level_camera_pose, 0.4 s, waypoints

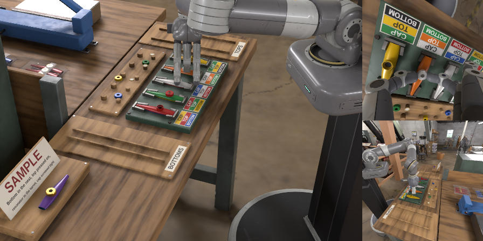R 27 953 1550, 0 99 -16, -1 -16 -99, 18, tips 0 -22 157, 30 106 172, 0 19 160, -30 95 177. Base. Camera 976, 0 60 80, 100 -1 0
R507738638500599484499484401018t500500500i500500500m500500500r500500500 B500500500

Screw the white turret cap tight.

R506738638496599484475484404003t500508496i500502499m500485492
